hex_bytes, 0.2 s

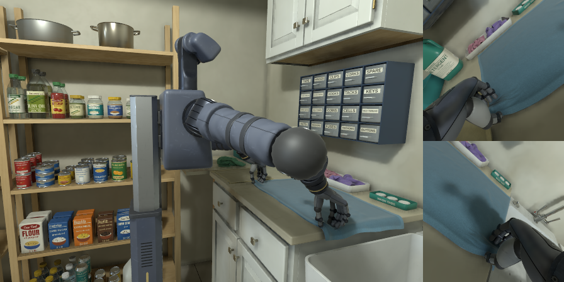R 379 364 747, 0 100 0, 95 0 31, 26, tips 15 26 125, 21 67 126, 4 66 125, -12 66 122, -28 68 109. L 241 364 1196, 1 100 0, -95 1 -32, 29, tips 15 -24 124, 21 -68 125, 4 -68 125, -12 -67 122, -27 -71 110. Base. Camera 1286, 0 13 99, 100 -1 0

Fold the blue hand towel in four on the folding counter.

800800800800800800D2C80082C8018007DA8018007D97FF8007D68007FF7D5800800800800800800800C6F7FF7DD8027FF82680180181E80580082B8007FF82E800800800800
